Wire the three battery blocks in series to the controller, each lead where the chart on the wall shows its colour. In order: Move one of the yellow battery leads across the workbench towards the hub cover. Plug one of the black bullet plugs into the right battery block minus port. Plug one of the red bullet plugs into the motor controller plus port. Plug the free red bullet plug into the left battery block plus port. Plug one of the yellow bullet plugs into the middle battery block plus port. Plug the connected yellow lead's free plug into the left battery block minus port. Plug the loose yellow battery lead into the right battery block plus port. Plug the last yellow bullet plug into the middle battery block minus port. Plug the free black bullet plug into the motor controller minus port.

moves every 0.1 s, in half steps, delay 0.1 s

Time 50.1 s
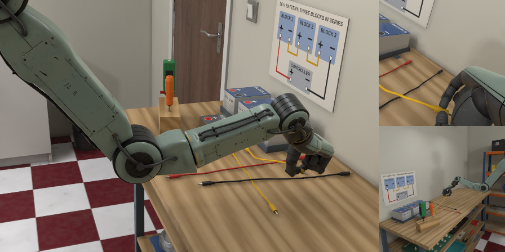C524 R579645517494598521587495548000t522543628i528566630m508555574r486552566e477610465

R488396497519498495500t503518490i501483489
R487394500519498495500t504520489i504481487
R488396497519500495500
R488396494518500494500t504521488i504479486
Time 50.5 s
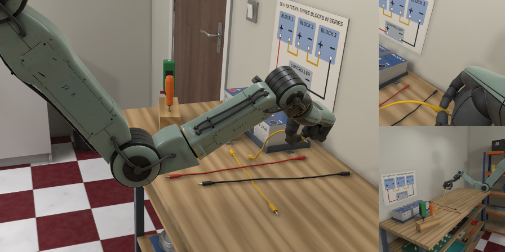C524 R576622517499594534587484547000t522544628i525566630m508554575r486552567e476611463

R483398485516500495500
R478402472515500496500
R470414452512500496500
R464430434510500497500
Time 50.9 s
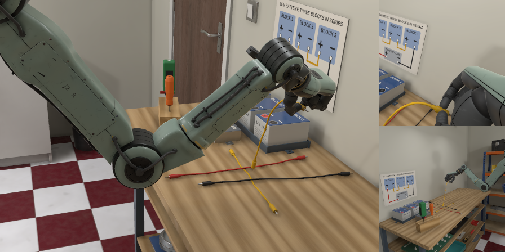C524 R572600513504589545586474544000t522544628i525566630m508554575r486552567e478610460

R461454419509500498500
R460476407507500499500
R459496403
R460510401501502502500
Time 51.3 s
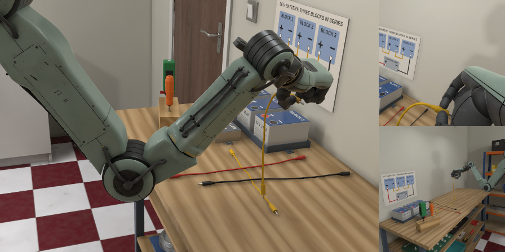C524 R563591495507586550585469542000t522544628i525566630m508554575r486552567e476612452

R464524403497504502500
R470534404495504504500
R477544406494504505500
R483554411491504507500
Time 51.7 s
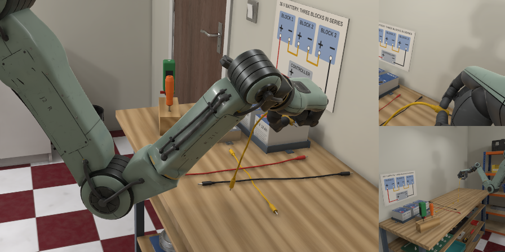C524 R556597474507587548587471540000t522544628i525566630m508554575r486552567e468616443

R491562418488504507500
R498570423486506508500
R503576429485506510500
R508580435483506508500
